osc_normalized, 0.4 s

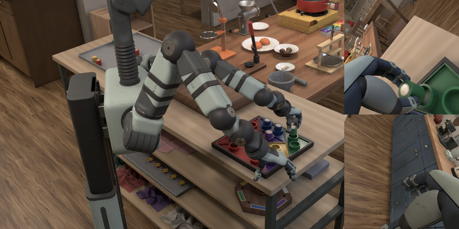R 433 -360 203, 0 0 -100, 100 0 0, 81, tips 13 -10 103, 18 89 104, 3 90 105, -11 90 102. L 644 44 70, 6 5 -100, -80 -59 -8, 23, tips 13 -21 104, 20 -57 105, 5 -57 105, -8 -36 46. Base. Camera 109 -1292 1039, 5 85 -53, 99 -11 -9

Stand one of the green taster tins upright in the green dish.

[0.000, 0.000, 0.000, 0.000, 0.000, 0.000, -1.00, 0.000, 0.000, 0.000, 0.000, 0.000, 0.000, 0.000, 0.000, 0.000, 0.000, 0.000, 0.000, 0.005, -0.006, -0.024, -0.007, -0.017, 0.000, 0.78, -0.006, 0.004, 0.006, 0.000, 0.000, 0.000, 0.000, 0.000, 0.000, 0.000, 0.000, 0.000, 0.000, 0.000, 0.000]
